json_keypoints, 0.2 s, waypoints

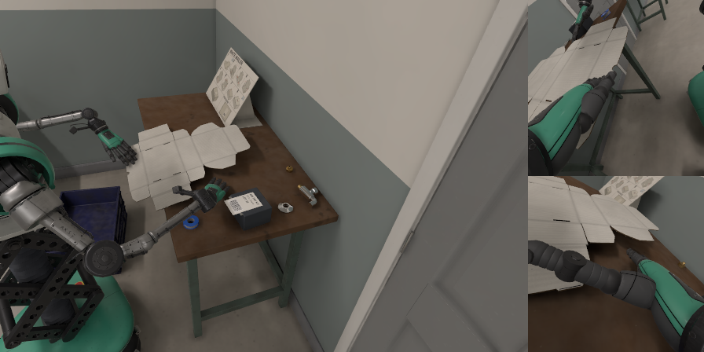R 566 -274 864, 8 29 -95, 80 55 23, 96, tips 122 1 31, 27 146 94, 4 153 102, -18 145 98, -39 123 85. L 400 206 841, 3 -11 -99, -31 94 -11, 28, tips 55 -104 75, 26 -141 100, 4 -154 101, -18 -145 97, -39 -121 88. Base. Camera 65 -1080 1771, 54 56 -63, 76 -65 8
{"right": {"points": [556.9, -308.1, 979.0, 520.0, -305.8, 851.0, 613.0, -241.8, 877.9], "thumb": [121.8, 0.6, 31.1], "index": [27.5, 146.1, 94.0], "middle": [4.5, 153.2, 101.7], "ring": [-17.7, 144.6, 97.6], "little": [-38.6, 122.9, 84.9]}, "left": {"points": [396.6, 219.5, 960.2, 392.7, 228.9, 838.2, 407.8, 183.5, 843.8], "thumb": [55.2, -104.0, 74.6], "index": [26.4, -140.9, 100.3], "middle": [4.4, -153.6, 101.4], "ring": [-17.5, -144.6, 97.5], "little": [-39.0, -120.5, 88.4]}, "base": [0.0, 0.0, 0.000]}

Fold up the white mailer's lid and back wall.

{"right": {"points": [565.6, -302.4, 976.6, 528.7, -300.1, 848.6, 621.8, -236.3, 875.5], "thumb": [121.8, 0.1, 31.8], "index": [27.6, 146.2, 94.1], "middle": [4.5, 152.8, 102.0], "ring": [-17.6, 144.1, 97.8], "little": [-38.4, 122.7, 84.9]}, "left": {"points": [397.3, 219.3, 953.3, 393.1, 229.0, 831.4, 408.1, 184.0, 836.7], "thumb": [55.2, -103.6, 74.6], "index": [26.6, -143.4, 97.0], "middle": [4.4, -152.6, 103.4], "ring": [-17.5, -143.6, 99.2], "little": [-39.5, -122.9, 85.2]}, "base": [-0.3, -0.2, 0.000]}
